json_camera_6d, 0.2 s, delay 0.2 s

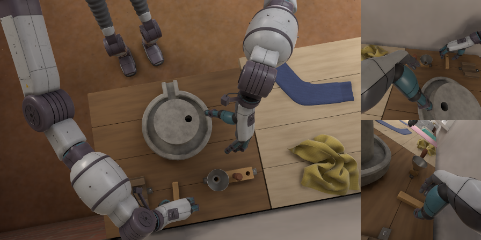R -10 310 1039, 1 14 99, 100 -9 1, 57, tips 21 19 153, 30 97 155, 6 96 154. L 130 37 925, -52 16 84, -51 -85 -15, 119, tips 22 14 151, 30 -130 153, 6 -130 155. Camera 1881, 0 -14 -99
{"right": {"position": [-0.010, 0.310, 1.039], "rotation": [-0.090, -0.986, 0.141, 0.996, -0.090, 0.007], "gripper": 0.057, "thumb": [0.021, 0.019, 0.153], "index": [0.030, 0.097, 0.155], "middle": [0.006, 0.096, 0.154]}, "left": {"position": [0.130, 0.037, 0.925], "rotation": [-0.686, 0.508, -0.521, -0.511, -0.846, -0.152], "gripper": 0.119, "thumb": [0.022, 0.014, 0.151], "index": [0.030, -0.130, 0.153], "middle": [0.006, -0.130, 0.155]}}

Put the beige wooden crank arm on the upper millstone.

{"right": {"position": [-0.011, 0.318, 1.067], "rotation": [-0.090, -0.986, 0.140, 0.996, -0.088, 0.016], "gripper": 0.043, "thumb": [0.022, 0.026, 0.153], "index": [0.030, 0.089, 0.155], "middle": [0.006, 0.088, 0.154]}, "left": {"position": [0.130, 0.038, 0.926], "rotation": [-0.685, 0.508, -0.521, -0.511, -0.846, -0.153], "gripper": 0.119, "thumb": [0.022, 0.014, 0.151], "index": [0.030, -0.130, 0.154], "middle": [0.006, -0.130, 0.155]}}
